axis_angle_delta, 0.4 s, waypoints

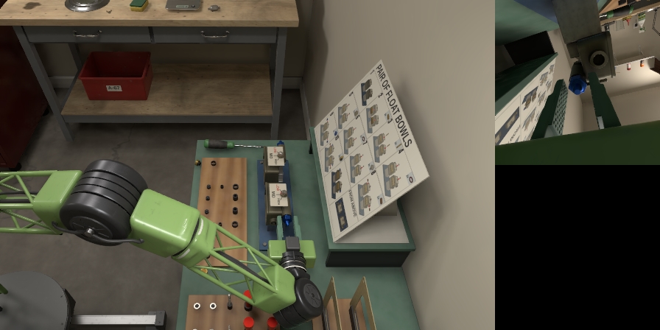R 1072 -36 991, 5 100 -9, -100 5 2, 32. Base. Camera 924 -621 1866, 5 66 -75, 100 -6 1

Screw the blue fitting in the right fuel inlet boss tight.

position: -0.1 0.0 0.0; rotation: 0.04 0.98 -0.21 0.2; gripper: 1.7
base: 0.0 0.0 0.0
